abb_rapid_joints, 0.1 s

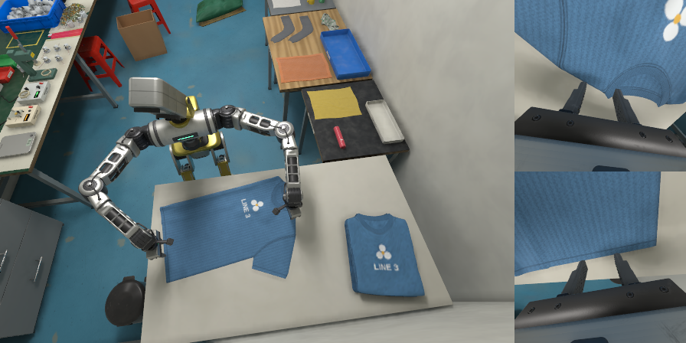R joints 101 37 -110 78 -79 79 -52, 531 -230 863, 0 0 -100, 100 0 0, 50. L joints 101 51 -112 68 -79 80 -75, 529 390 860, 0 0 -100, -100 0 0, 49. Torso joints 329. Base. Camera 868 181 1981, -47 9 -88, 27 96 -4
T_ROB_R: MoveAbsJ [100.7,37.4,-109.9,77.7,-78.6,78.8,-52.4], vmax, fine, tool0;
T_ROB_R: g_MoveTo 49.6;
T_ROB_L: MoveAbsJ [101.0,51.1,-112.1,68.2,-78.6,80.3,-75.0], vmax, fine, tool0;
T_ROB_L: g_MoveTo 49.1;
Set_torso [329.5];
Set_base [0.0,0.0,0.0];

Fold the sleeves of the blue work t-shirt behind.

T_ROB_R: MoveAbsJ [98.0,35.0,-109.9,73.1,-79.1,77.3,-54.5], vmax, fine, tool0;
T_ROB_L: MoveAbsJ [98.0,48.1,-111.8,63.1,-78.1,78.6,-76.9], vmax, fine, tool0;
